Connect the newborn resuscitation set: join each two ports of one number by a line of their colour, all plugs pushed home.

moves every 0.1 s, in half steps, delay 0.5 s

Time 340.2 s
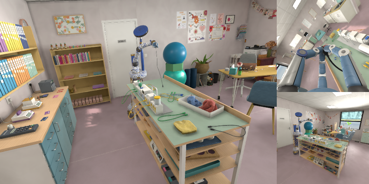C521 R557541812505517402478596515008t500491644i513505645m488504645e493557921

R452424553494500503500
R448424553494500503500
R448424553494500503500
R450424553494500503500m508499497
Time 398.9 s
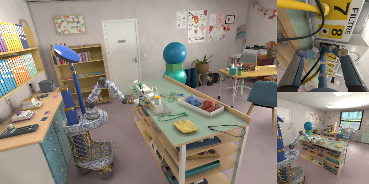C521 R504687640595528513531414459007t500489645i510505645m490506645e393607633

R510498498551498514500
R510500500534498511500
R511500504498498498500
R511502506463500486500
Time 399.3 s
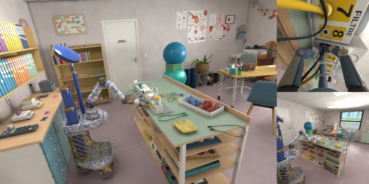C521 R505687641595529513531416455007t500489645i510505645m490506645e394607632

R510504509446500481500
R511504508444500481500
R511504508455500483500
R511502506470502489500
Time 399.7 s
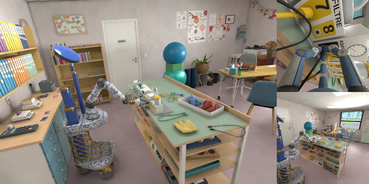C521 R506686641592531523538439431007t500488645i511504645m491508644e393608623

R513502504504500501500
R512500502534500511500
R512500502536500510500
R513500504523500506500
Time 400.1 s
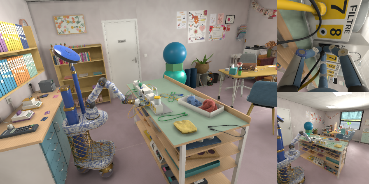C521 R506687641595527513530416455007t500488645i511504645m491507644e395607632

R513500504513498504500
hold
hold
hold
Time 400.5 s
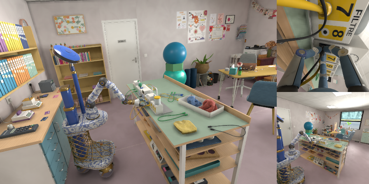C521 R506687641596526513529416455007t500488645i511504645m491507644e395608632

hold
hold
hold
hold
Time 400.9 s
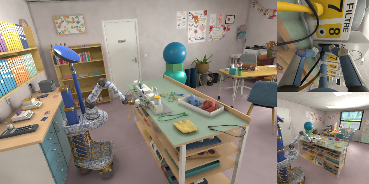C521 R506687641595528517532422446007t500488645i511503645m491508644e394608629

hold
hold
hold
hold
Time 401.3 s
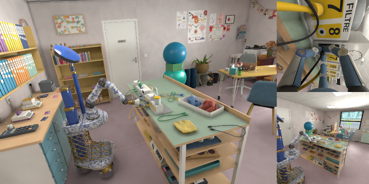C521 R506687641595528517532422446007t500488645i511503645m491508644e394608629

R505500503t500523485i471487477m527482478
R498500500t500515491i480491486m518487486
R496500501t500500498i496501497m502496497
R496500501t500490501i507507501m491503502
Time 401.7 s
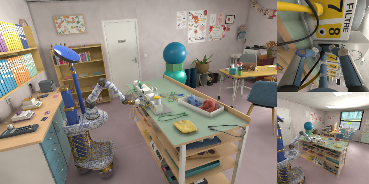C521 R506687641595528517532422446007t500488645i511503645m491508644e394608629

R494500501t500489502i508508502m489503502
R489498498t500491502i508508503m489503503
R481496495t500497501i504503502m490502502
R470490493i501500500
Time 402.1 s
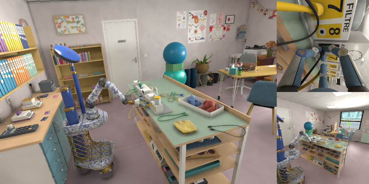C521 R506687641595528517532422446007t500489645i511504645m491508644e394608629

R464476490t500501500m493501501
R456460491
R442438491498500500500m501500500
R434420491495498497500m504499500
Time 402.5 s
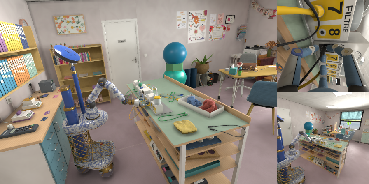C521 R505687641595528517533422446026t500478647i518511646m484511646e393607629

R447408501484490486500m504499499
R474406512470480479500
R504418522461476474500
R523432527456474469500
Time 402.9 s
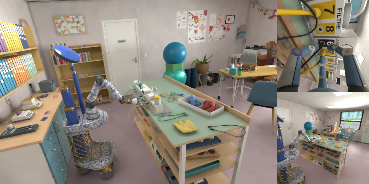C521 R497682639595528517532422446031t500478647i519511647m476512647e386602629

R529440530456472467500
R527444530456472465500
R523446531456474465500
R519448531458476464500
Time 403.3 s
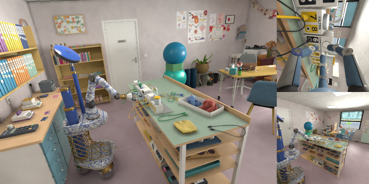C521 R486663639595522521529413459029t500478647i519511646m480511647e368594633

R515450532457476462500
R511452531457478460500
R507454531457478460500
R505458530459478460500
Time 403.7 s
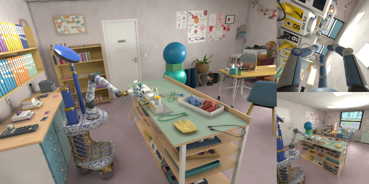C521 R491649646593508536510401495029t500478647i519511646m480511646e369594633

R503464528459480460500
R499466529459480460500
R494468527461480458500
R494472525460480456500
